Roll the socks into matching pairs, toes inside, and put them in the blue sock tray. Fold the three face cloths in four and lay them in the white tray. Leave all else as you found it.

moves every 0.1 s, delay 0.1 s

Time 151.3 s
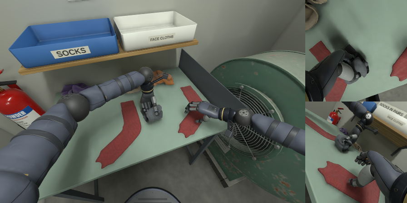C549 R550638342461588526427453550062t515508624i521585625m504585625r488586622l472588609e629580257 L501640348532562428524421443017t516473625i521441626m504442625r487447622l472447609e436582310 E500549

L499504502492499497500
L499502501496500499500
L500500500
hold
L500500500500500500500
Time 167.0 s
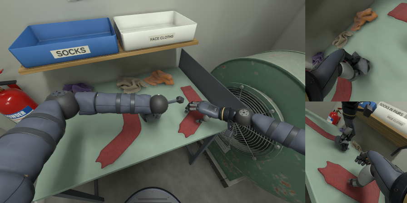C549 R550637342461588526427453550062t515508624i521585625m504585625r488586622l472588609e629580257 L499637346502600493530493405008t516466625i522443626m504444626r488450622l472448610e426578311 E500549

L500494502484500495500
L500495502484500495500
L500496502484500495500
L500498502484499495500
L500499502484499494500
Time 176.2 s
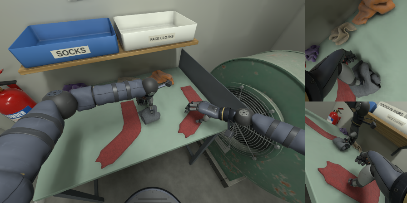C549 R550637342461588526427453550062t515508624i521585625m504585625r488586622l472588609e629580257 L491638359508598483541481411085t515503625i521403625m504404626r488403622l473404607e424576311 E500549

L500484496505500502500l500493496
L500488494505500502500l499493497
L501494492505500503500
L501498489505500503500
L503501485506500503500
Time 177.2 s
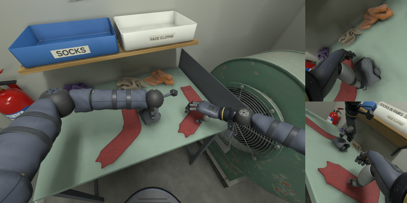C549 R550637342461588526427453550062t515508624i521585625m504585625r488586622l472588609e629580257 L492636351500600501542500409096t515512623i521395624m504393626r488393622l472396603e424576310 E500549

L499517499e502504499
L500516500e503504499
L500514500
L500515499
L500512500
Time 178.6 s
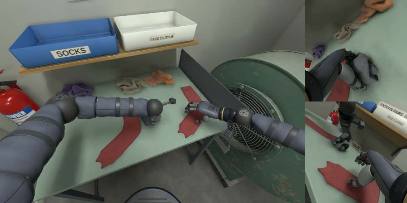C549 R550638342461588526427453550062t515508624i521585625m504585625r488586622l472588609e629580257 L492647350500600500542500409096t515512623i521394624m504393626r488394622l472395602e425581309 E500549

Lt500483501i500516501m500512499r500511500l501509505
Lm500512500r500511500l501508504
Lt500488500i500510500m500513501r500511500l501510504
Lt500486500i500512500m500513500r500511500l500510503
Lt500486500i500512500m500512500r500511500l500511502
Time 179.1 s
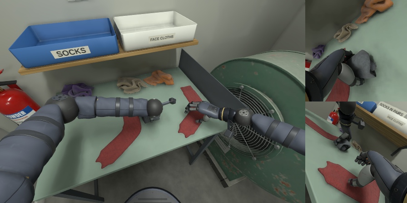C549 R550638342461588526427453550062t515508624i521585625m504585625r488586622l472588609e629580257 L492647350500600500542500409062t515491624i521415626m504413626r488411622l473410609e425581309 E500549

Lt500488500i500511500m500512500r500511500l500512500
Lt500490500i500512500m500512500r500512500l500511500
Lt500492500i500512500m500512500r500512500l500511500
Lt500492500i500506500m500511500r500512500l500511500
Lt500498500i500505500m500505500r500506500l500504500
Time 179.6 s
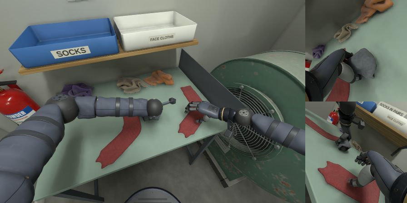C549 R550638342461588526427453550062t515508624i521585625m504585625r488586622l472588609e629580257 L492647350500600500542500409030t515476624i521432626m504430626r488429622l473428609e425581309 E500549

Lt500497500m500504500r500505500l500504500
Lt500499500i500502500m500501500r500505500l500504500
Lt501485496i499508497m500505498r500507500l500508500
Lt503473491i499515495m500508497r500507500
hold
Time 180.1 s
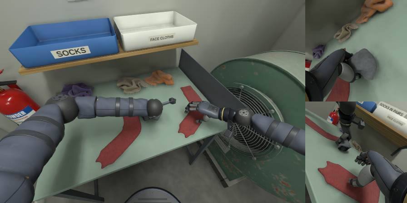C549 R550638342461588526427453550062t515508624i521585625m504585625r488586622l472588609e629580257 L492647350500600500542500409016t515468623i521438624m504436624r488438622l472437609e425581309 E500549

Lt502485495i500509498l500502500
Lt501493499i500506499m500502500
Lt500502501i500503500m500500501r500502499l500502500
Lm500501501r500503499l500502500
Lt500501501i500503500l500502500
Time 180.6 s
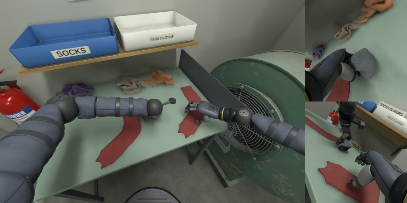C549 R550638342461588526427453550062t515508624i521585625m504585625r488586622l472588609e629580257 L492647350500600500542500409017t515469623i521437625m504437625r488441622l472440609e425581309 E500549

Lt500503501i500501500r500502500
Lt500501501l500501500
Li500502500r500502500l500501500
hold
Ll500501500
Lt500497500m500501500l500501500
Lr500501500
Lt500497499i500502499m500502500l500501500
Lt500497499i500503499r500502500l500501500
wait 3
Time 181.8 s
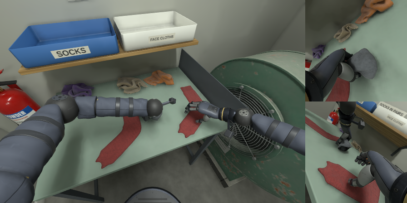C549 R550638342461588526427453550062t515508624i521585625m504585625r488586622l472588609e629580257 L492647350500600500542500409018t515472625i521438625m504439626r488445622l472443609e425581309 E500549

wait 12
L500496500
L499491500
L499486500
L499482500
L499481500t500500499i500496500m500495500r500490499l500490500
L499481500i500495500m501494500r500488499
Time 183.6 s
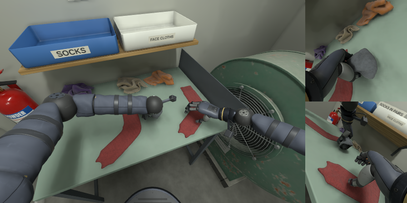C549 R550638342461588526427453550062t515508624i521585625m504585625r488586622l472588609e629580257 L491641350500600500542500409018t515472625i521438625m504439625r488445622l472443609e424578310 E500549

L500481499i500495500m501494500r500488500l500491500e498489503
L500481499m500498500r500496500e498488503
L500485499t500499501m500501500e499491502
L500489500r500501500
Li499501500
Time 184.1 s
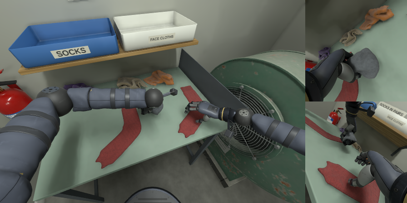C549 R550638342461588526427453550062t515508624i521585625m504585625r488586622l472588609e629580257 L491632350500600500542500409025t515472624i521432626m504434626r488433621l472433609e423574311 E500549

Li499502500
L499500500t500499500
hold
Lt500498499i500502499
Li501502499
Li501502499
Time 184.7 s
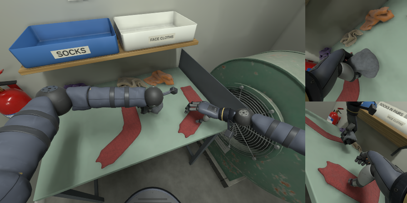C549 R550638342461588526427453550062t515508624i521585625m504585625r488586622l472588609e629580257 L491631350500600500542500409022t515471624i521435625m504434626r488434621l472433609e422574311 E500549

hold
hold
L496490499501500501500
L492478498502501501500i500501500
L487466498503501501500
L484459498504501502500e484477500
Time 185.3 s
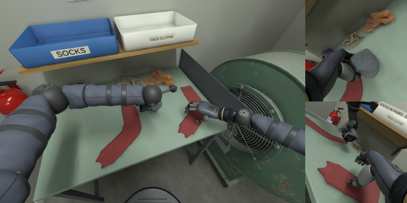C549 R550638342461588526427453550062t515508624i521585625m504585625r488586622l472588609e629580257 L488623349499600503541503409022t515471624i521435625m504434626r488434621l472433609e419570311 E500549

L483456498504501502500t499500500e483474499
L483456499504501502500e484475498
L482456500503501502500i499501500e482475496
L482456500503502502500
L482456501504502502500t501499501e482469493
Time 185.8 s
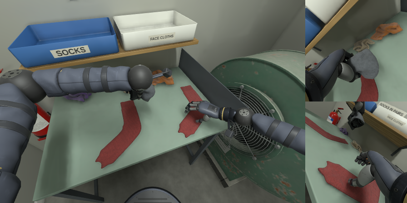C549 R550637342461588526427453550062t515508624i521585625m504585625r488586622l472588609e629580257 L478597349496599511538512408023t514472624i521435625m504434626r488434621l472433609e410556309 E500549

L482457501504501502500t501499500e484464492
L482456502504501502500t501499500i500501500e483467490
L482456502503501501500e485468488
L482454502503501501500e484464485
L481451502502501501500
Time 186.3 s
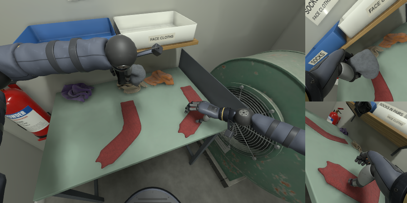C549 R550638342461588526427453550062t515508624i521585625m504585625r488586622l472588609e629580257 L469576351494598517536518409023t515472625i521435625m504434626r488434621l472433609e401538303 E500549

L481449503501501501500i501501500
L481448504501501501500
L481449505502501501500e491479486
L481451506e491480486
L481455508502501500500
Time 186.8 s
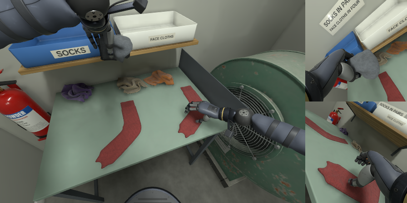C549 R550637342461588526427453550062t515508624i521585625m504585625r488586622l472588609e629580257 L458546353493598520534521409023t515472625i522435626m504434626r488434621l472433609e396526296 E500549

L480460509502501501500
L480469511502501501500
L479476514i499501500
L477483520
L475487526
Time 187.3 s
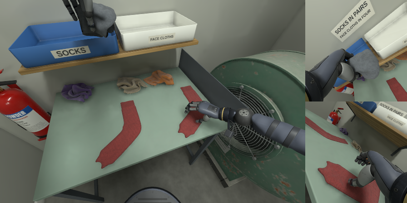C549 R550637342461588526427453550062t515508624i521585625m504585625r488586622l472588609e629580257 L446532362492597522533523408023t515472625i521435626m504434626r488434621l472433609e393523292 E500549

L472490534499500500500e499500499
L470491540t501499499e503499502
L471493543499500499500i500501499e507503507
L474497545e513505513
L477502546499500499500
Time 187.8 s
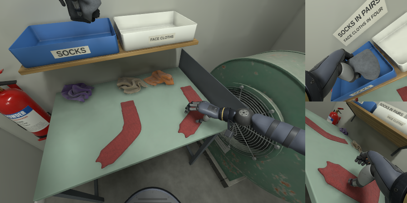C549 R550638342461588526427453550062t515508624i521585625m504585625r488586622l472588609e629580257 L431529383493598519533520408022t515472624i521435625m504434626r488434621l472433609e396524295 E500549

L480509546497500499500
L483517543496500499500t500499500
L486526537496500499500
L492534524497500499500i501501500
L496539511498499499500
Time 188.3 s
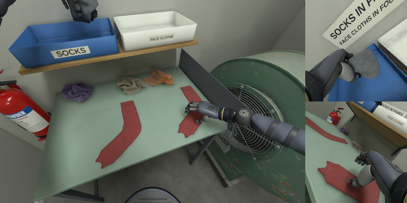C549 R550638342461588526427453550062t515508624i521585625m504585625r488586622l472588609e629580257 L424539400496599512533513407022t515472624i521435625m504434626r488434621l472433609e406528303 E500549

L499535504498499499500
L499527501
L501515500t500499501
hold
hold
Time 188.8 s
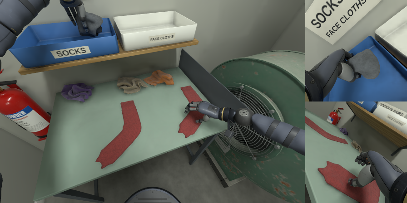C549 R550638342461588526427453550062t515508624i521585625m504585625r488586622l472588609e629580257 L423551401496599510534511407023t515472625i522435625m504434626r488434621l472433609e404534304 E500549

Lt499498500i499500501
hold
Li499500500
Lt500499499
Li500501499
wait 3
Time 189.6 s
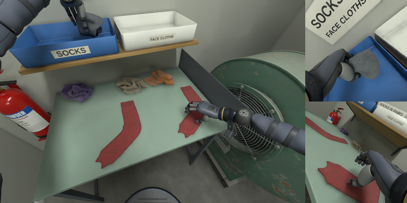C549 R550638342461588526427453550062t515508624i521585625m504585625r488586622l472588609e629580257 L424551401496599510534511407022t515471624i521434625m504434626r488434621l472433609e404534304 E500549

L500503500i500501500e499498499
L500506500499500500500
L500509499498500499500t501500500
L501511498
L501511498498500499500
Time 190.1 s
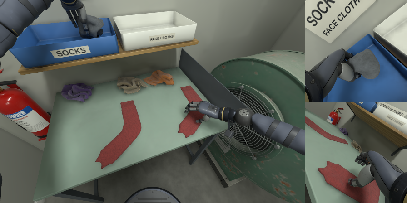C549 R550637342461588526427453550062t515508624i521585625m504585625r488586622l472588609e629580257 L424554401497600508534509406023t515472624i521435626m504434626r488434621l472433609e403535304 E500549

L500510497
L501509496498500499500
L502509495497500499500i500502499
L502509493497500499500
L502508492497500499500
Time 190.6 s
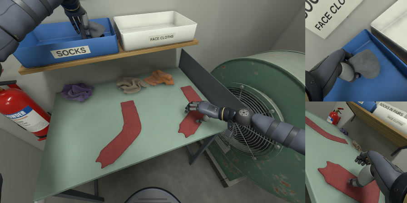C549 R550637342461588526427453550062t515508624i521585625m504585625r488586622l472588609e629580257 L425560399499600504534504406022t515472624i521436625m504434626r488434621l472433609e402537303 E500549

L502506493t500499500
L502504495i501500500
L501502497499500500500
hold
hold
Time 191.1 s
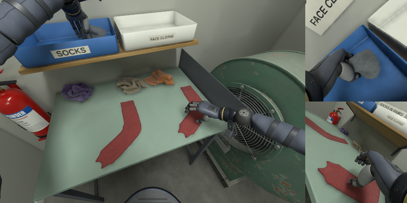C549 R550637342461588526427453550062t515508624i521585625m504585625r488586622l472588609e629580257 L425562396499600502534502406023t515472624i522435625m504434626r488434621l472433609e400538303 E500549

hold
Li499500501
Lt500507500i499492501m500493500r500493500l500492500
Lt500518500i499481500m500485500r500488501l500485500
Lt500529498i499470498m500478500r500481501l499478499
Lt500529499i500473499m500475500r500475500l499477496
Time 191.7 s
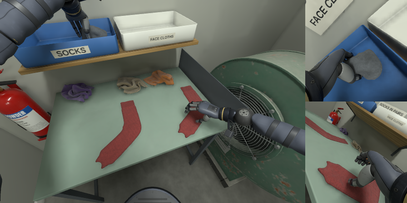C549 R550637342461588526427453550062t515508624i521585625m504585625r488586622l472588609e629580257 L425562396499600502534502406054t515488625i521417626m504421626r488422622l472418610e400538303 E500549

Lt500518499i500484499m500481499r500480499l501484496
Lt500507500i501495500r500487499
Ll501497499
Lm500499500
hold
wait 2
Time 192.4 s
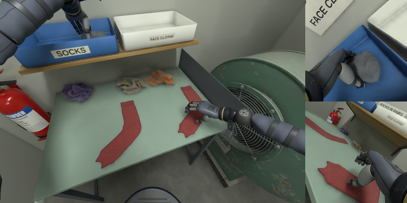C549 R550637342461588526427453550062t515508624i521585625m504585625r488586622l472588609e629580257 L425562396499600502534502406089t515505624i521401625m504402625r487401622l472402606e400538303 E500549

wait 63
L500495500
L500490499
L500484499
L499481499
L498480499
L497481499
